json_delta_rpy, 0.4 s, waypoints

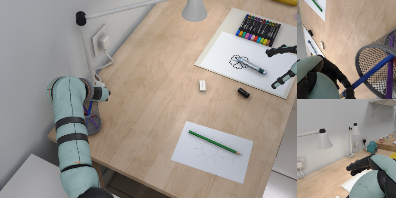R 494 -23 283, 35 69 -63, 93 -36 12, 81, tips 13 -10 103, 18 89 104, 3 90 105. L 707 395 119, 81 5 -58, 20 91 36, 0, tips 15 -30 90, 16 -45 92, 5 -37 56. Camera 3 440 910, 61 -18 -77, -30 -95 -1

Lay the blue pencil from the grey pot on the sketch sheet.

{"right": {"position": {"x": -0.1, "y": 0.1, "z": 0.1}, "rotation": {"roll": 0.0, "pitch": -0.1, "yaw": 0.0}}, "left": {"position": {"x": 2.4, "y": -2.7, "z": 6.9}, "thumb": {"thumb_x": 0.2, "thumb_y": -3.1, "thumb_z": -1.3}, "index": {"index_x": 0.5, "index_y": 3.3, "index_z": -2.0}, "middle": {"middle_x": -0.1, "middle_y": 0.0, "middle_z": -0.1}}}
